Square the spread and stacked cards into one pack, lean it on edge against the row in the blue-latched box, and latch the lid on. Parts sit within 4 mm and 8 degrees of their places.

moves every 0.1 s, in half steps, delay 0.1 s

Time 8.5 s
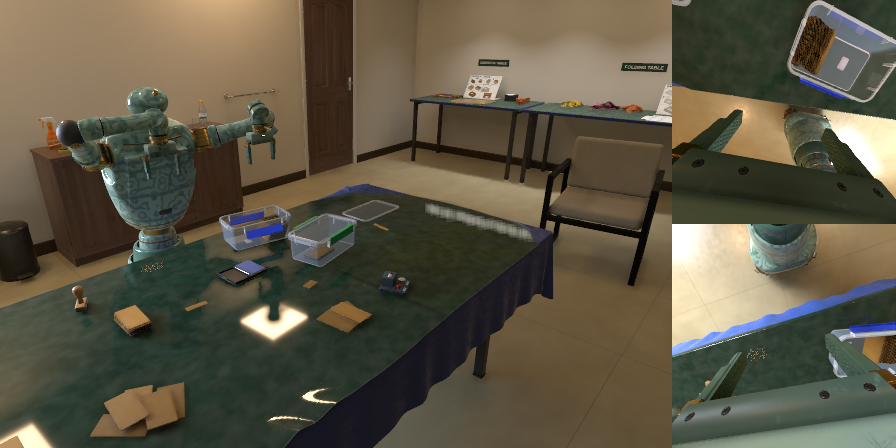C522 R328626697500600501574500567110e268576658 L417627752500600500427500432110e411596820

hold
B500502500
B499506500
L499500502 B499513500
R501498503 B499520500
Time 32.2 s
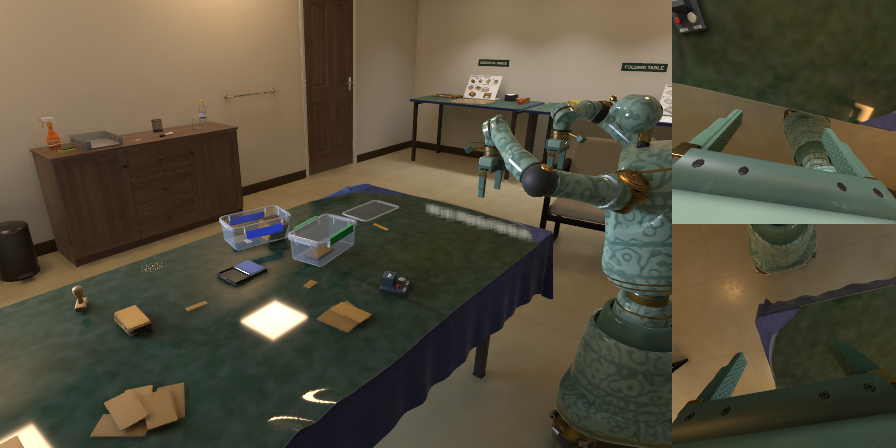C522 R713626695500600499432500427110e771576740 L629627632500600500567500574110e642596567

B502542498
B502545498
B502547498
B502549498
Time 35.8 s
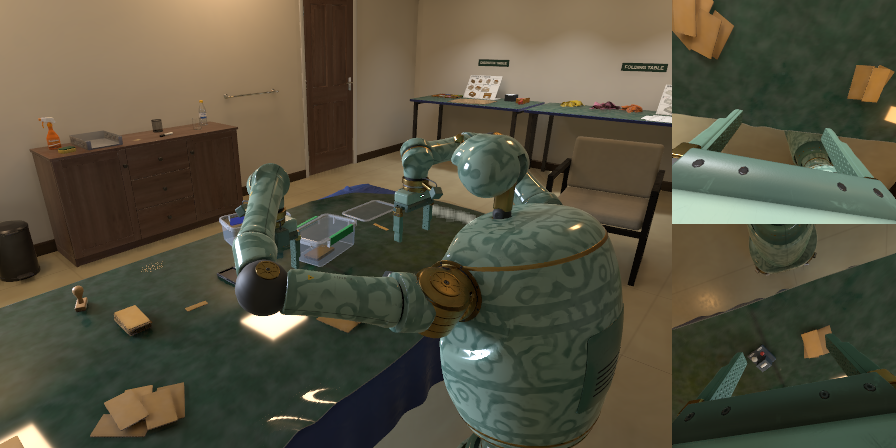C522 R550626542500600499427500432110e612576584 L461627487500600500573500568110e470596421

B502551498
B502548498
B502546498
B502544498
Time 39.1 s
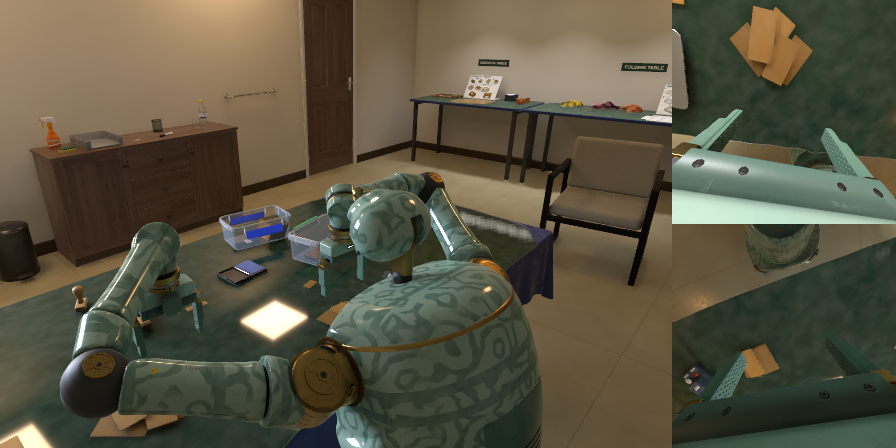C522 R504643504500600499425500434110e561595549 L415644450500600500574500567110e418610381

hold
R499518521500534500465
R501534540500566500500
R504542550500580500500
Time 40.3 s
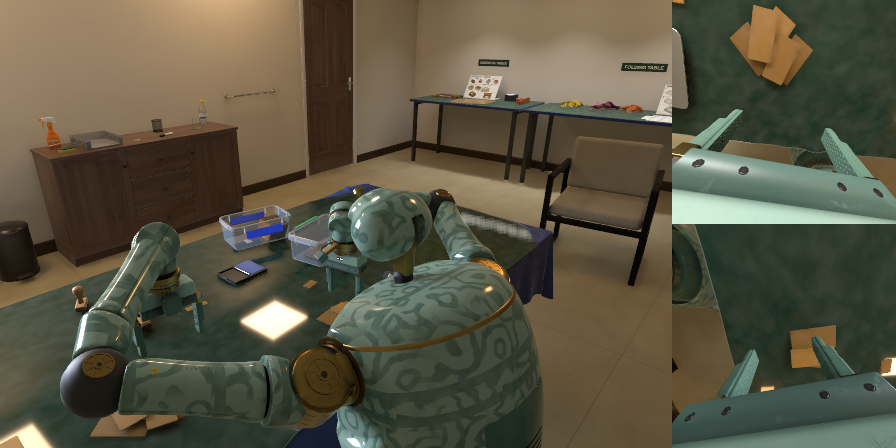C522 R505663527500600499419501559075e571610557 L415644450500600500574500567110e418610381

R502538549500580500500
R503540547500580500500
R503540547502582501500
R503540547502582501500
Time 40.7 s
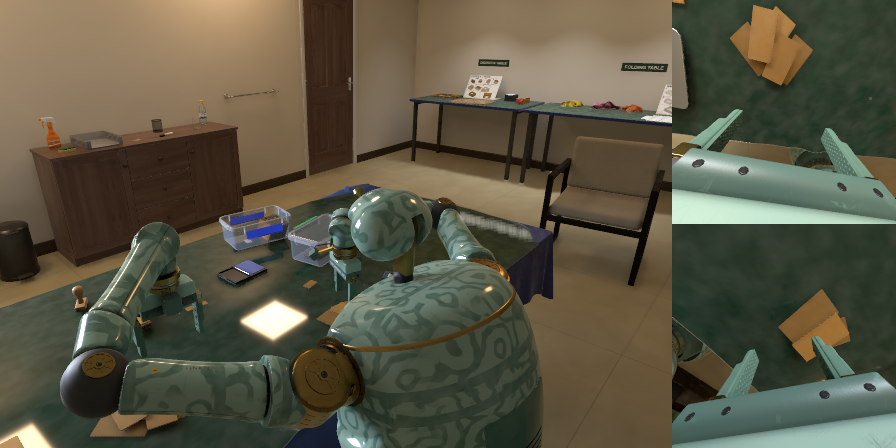C522 R505671538500600499466501594075e574617559 L415644450500600500574500567110e418610381

R502538549502580501500
R502540549502580501500
R503540547502580501500
R503538547502580501500
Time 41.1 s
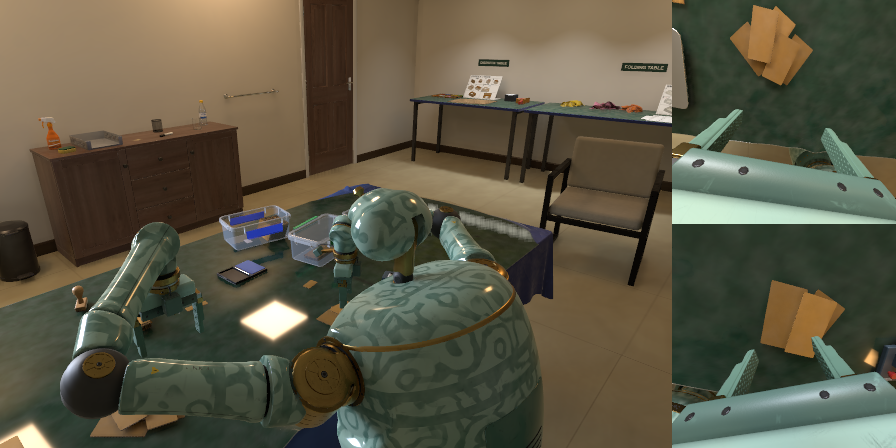C522 R505680548500600499525501597075e577624560 L415644450500600500574500567110e418610381

R504536546502576501500
R503524528502550501500
hold
R500498500
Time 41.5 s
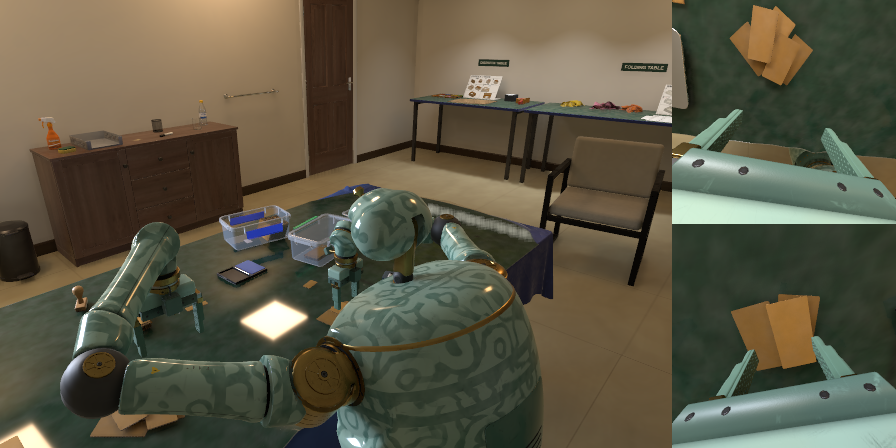C522 R506687556500600500564500577075e578630560 L415644450500600500574500567110e418610381

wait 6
R501498498
hold
hold
hold
R508516503497500503500
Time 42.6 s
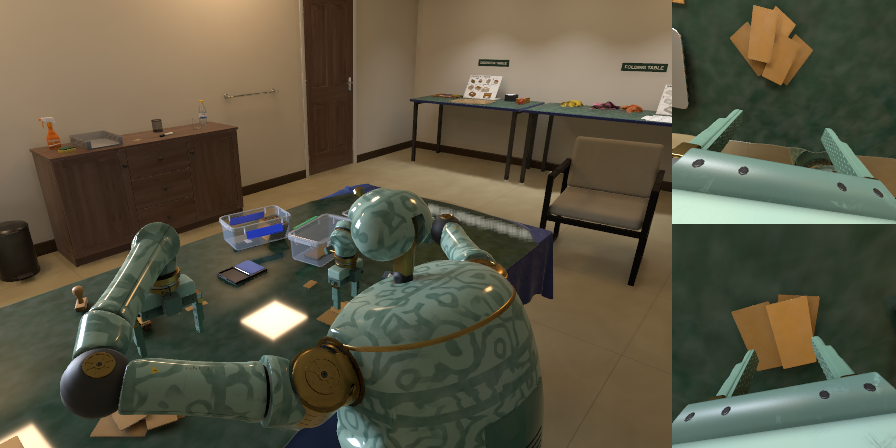C522 R506686556500600500564500577075e578630560 L415644450500600500574500567110e418610381

R516536508494500504500
R520546511494500504500
R516540508494500504500
R511530504 L501498498
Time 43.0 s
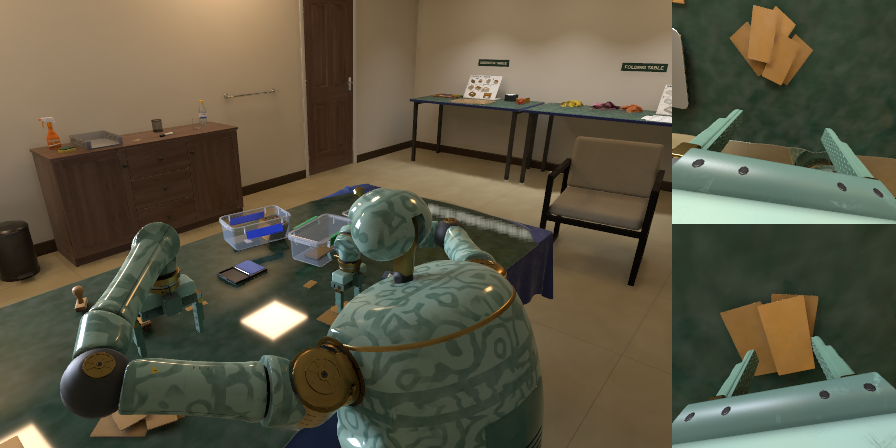C522 R508692557498600497564504577075e582634560 L415644450500600500574500567110e418610381

R506520502
hold
hold
hold
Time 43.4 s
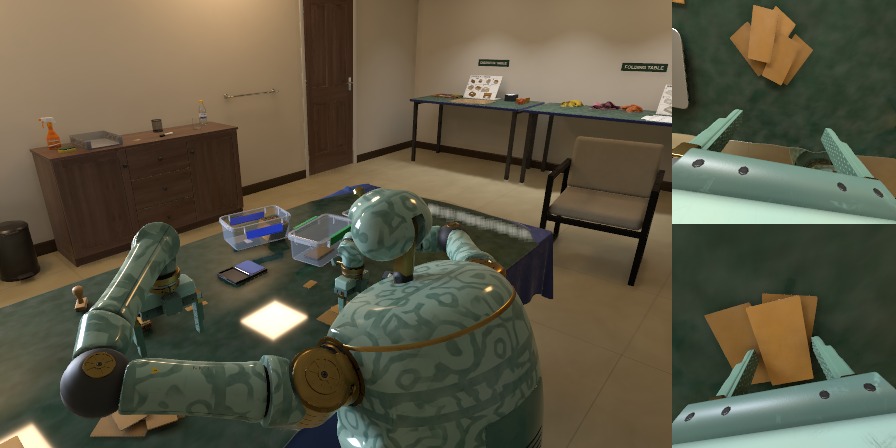C522 R510697558497600495564506577075e584636560 L415644450500600500574500567110e418610381

R501500498500500500483
hold
hold
R500498500
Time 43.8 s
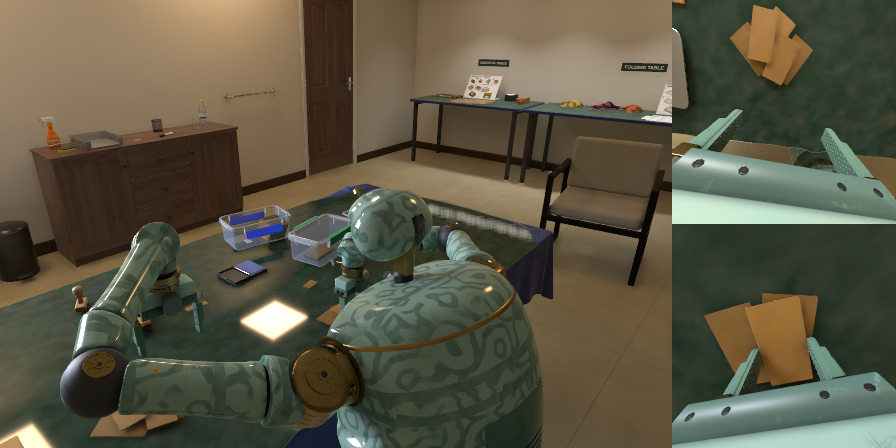C522 R510697558497600495564506577063e584636560 L415644450500600500574500567110e418610381

R500498500500500500495
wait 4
R501484498
R496470494
R468474470502502501500
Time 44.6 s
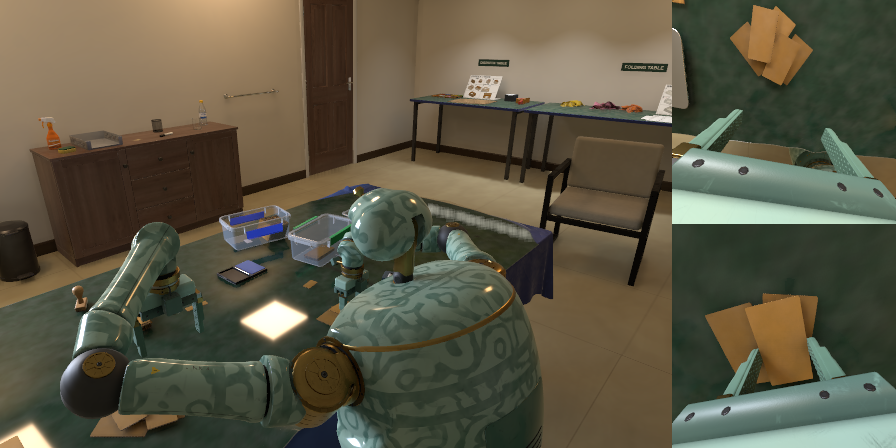C522 R509696558497600495564506577063e583636560 L415644450500600500574500567110e418610381

R435488442
R417498427502502501500
R418498426502504501500
R418496426
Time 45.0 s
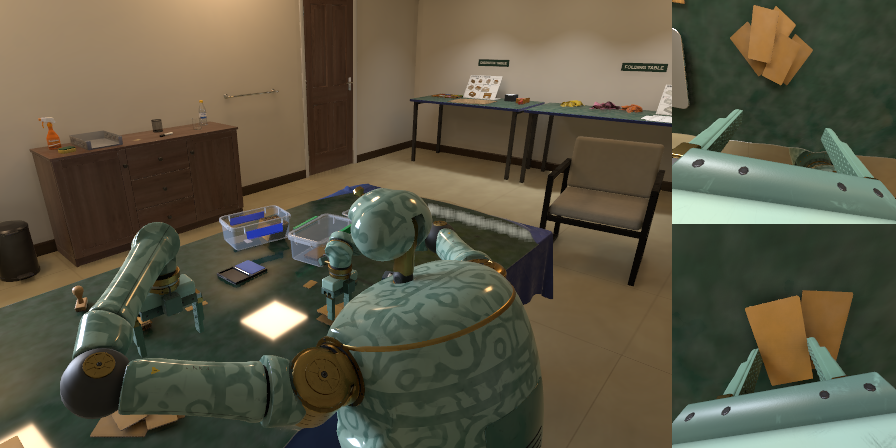C522 R498693548497600496565505576063e572635559 L415644450500600500574500567110e418610381

R419496426502502501500
R418496426502502501500
R417496427
R419496428501504503500
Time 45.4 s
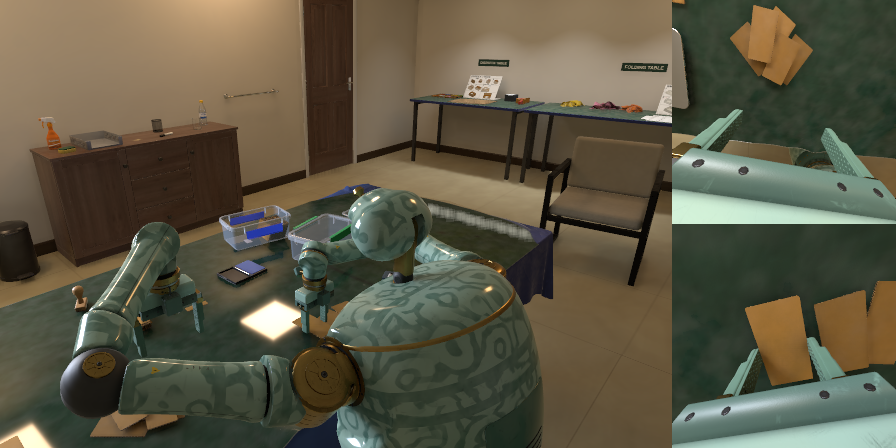C522 R481693532498600498566503575063e552636554 L415644450500600500574500567110e418610381

R418498426
R418498426504502501500
R417496427504502501500
R419496428
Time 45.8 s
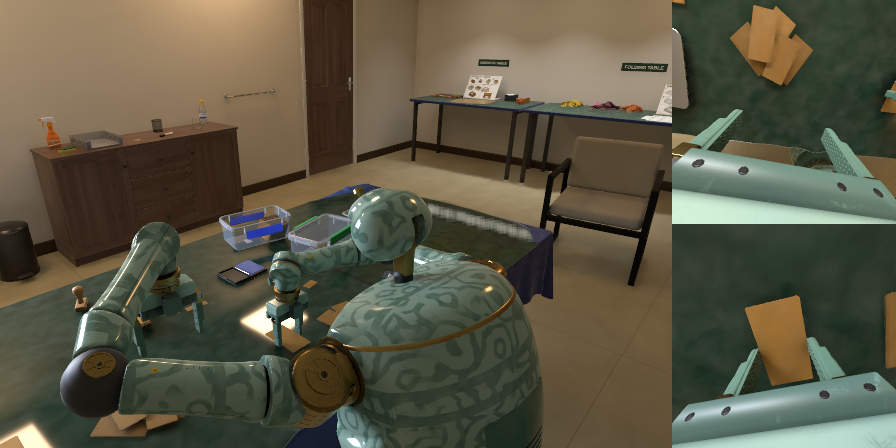C522 R463692517498600499568502573063e532636543 L415644450500600500574500567110e418610381

R419498428501502503500
R419498428501504503500
R424500432
R450514455
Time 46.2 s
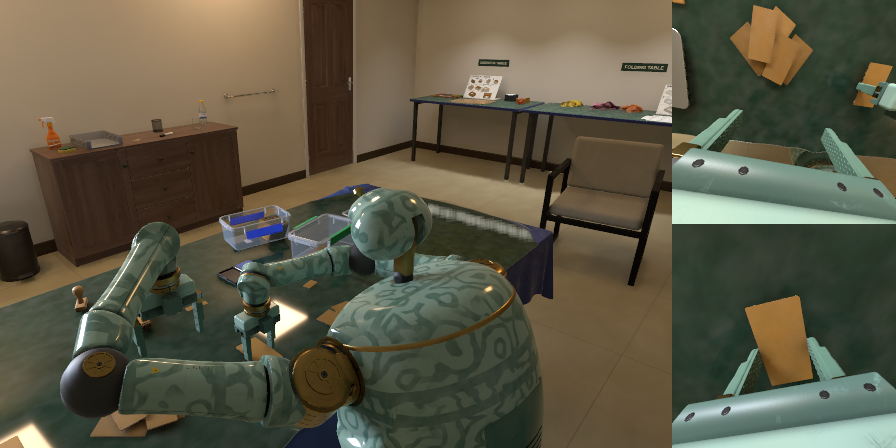C522 R446692501498600500569502572063e516635525 L415644450500600500574500567110e418610381

R477528480502500501500
R494530498
R499522502
R500510500
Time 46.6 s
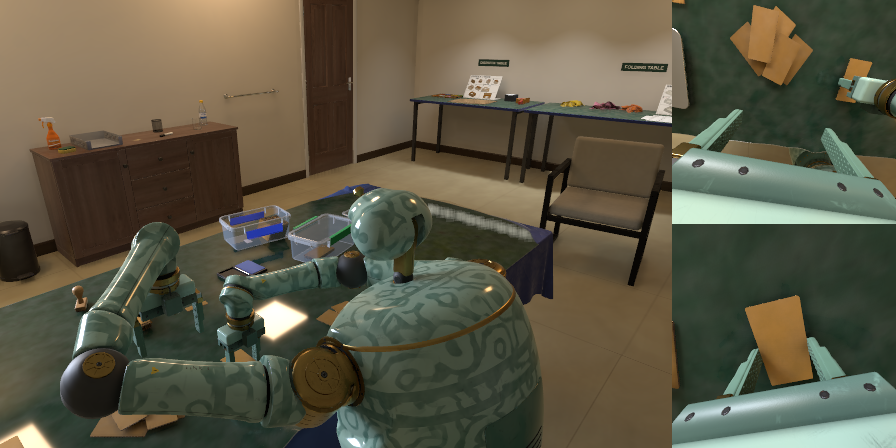C522 R439697495498600501570501571063e510637515 L415644450500600500574500567110e418610381

hold
R502500501
R502500501
hold
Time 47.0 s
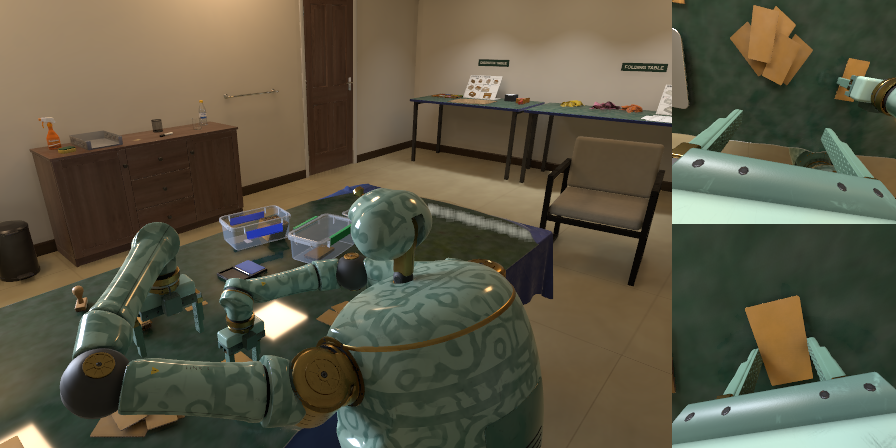C522 R439698495498600501570501572063e510638515 L415644450500600500574500567110e418610381

hold
R500496500501500503500
R500494500
R500494500500500500500
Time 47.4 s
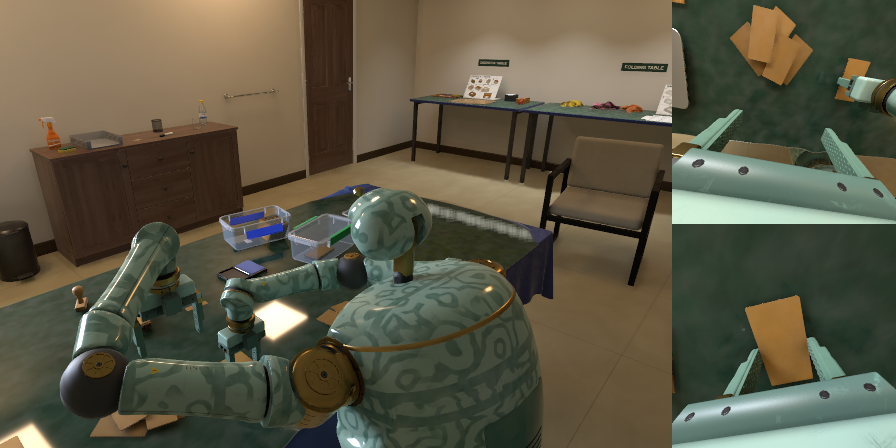C522 R439698495497600501570501571063e510638515 L415644450500600500574500567110e418610381

hold
hold
hold
R503496499500500500512
R503494499
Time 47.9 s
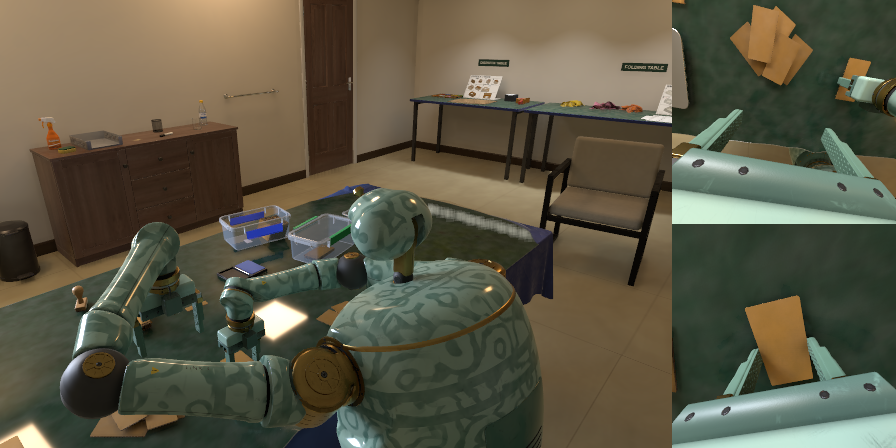C522 R439697496497600501570501571063e510638515 L415644450500600500574500567110e418610381

hold
R500496500
R500486500
R507474504
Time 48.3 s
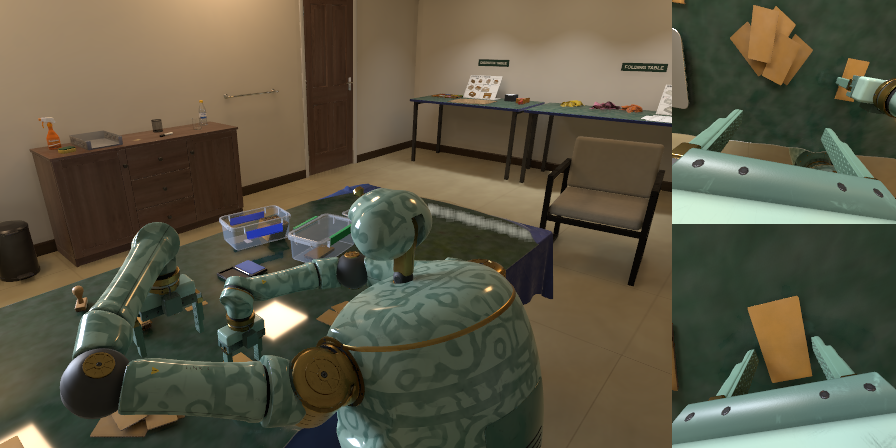C522 R439697496497600501570501571075e510637515 L415644450500600500574500567110e418610381

R535476529500498500500
R565486556500496500500
R582492570498496499500e570504600
R586492571499496497500
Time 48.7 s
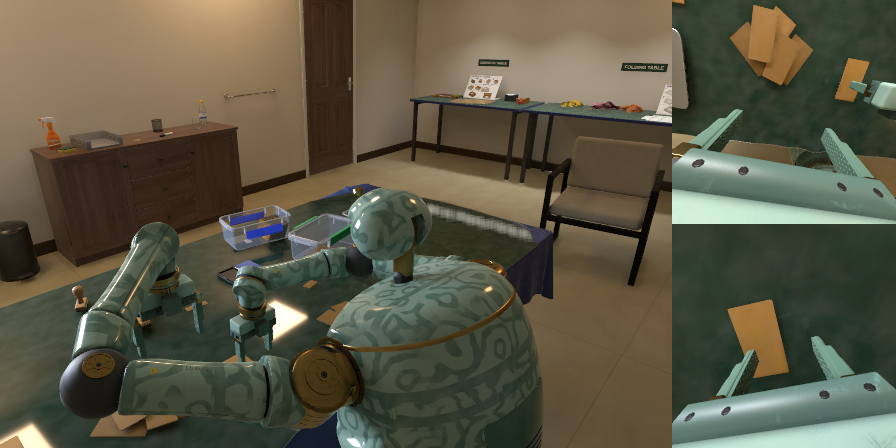C522 R448693503497600501569501573075e516635525 L415644450500600500574500567110e418610381

R586492571499496497500
R584492569499494497500
R584492571
R586492571499496496500
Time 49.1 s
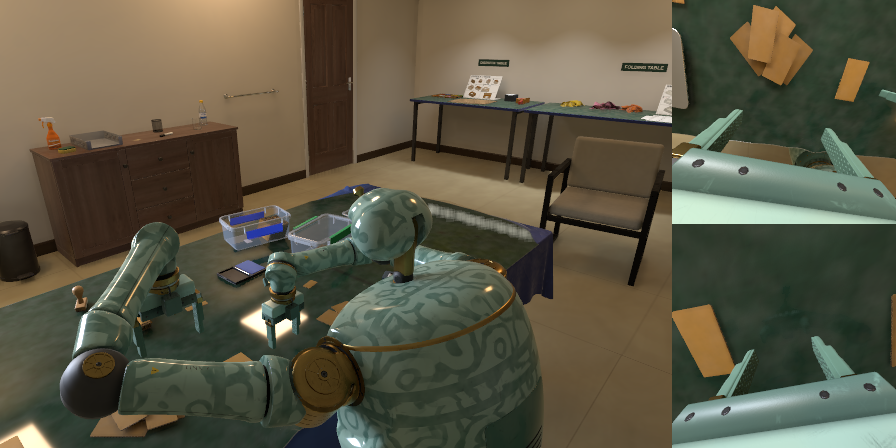C522 R465691518497600500566502575075e532635543 L415644450500600500574500567110e418609381

R586492571499494496500
R586492571
R585494573499496497500
R586494571499496497500
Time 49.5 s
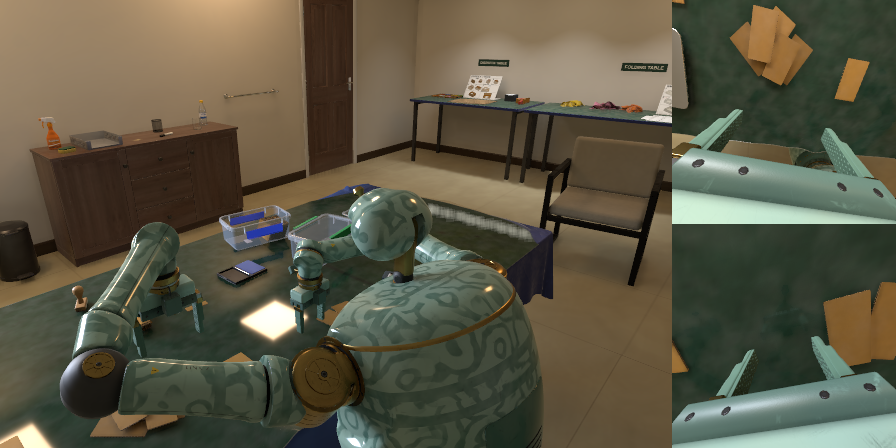C522 R483689533498600500564501577075e550633554 L415644450500600500574500567110e418609381

R584492571499494497500
R579492567
R551494543501498498500
hold
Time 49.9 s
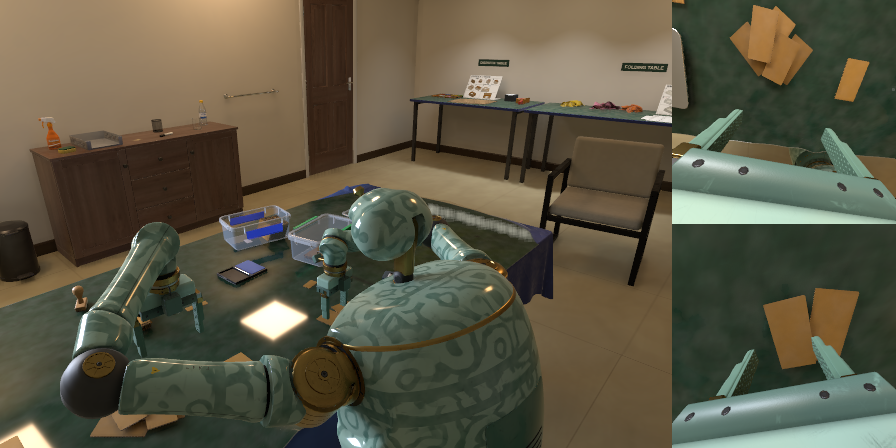C522 R499688547499600499561501579075e569631559 L415644450500600500574500567110e418609381

hold
hold
hold
R513516494503500499500
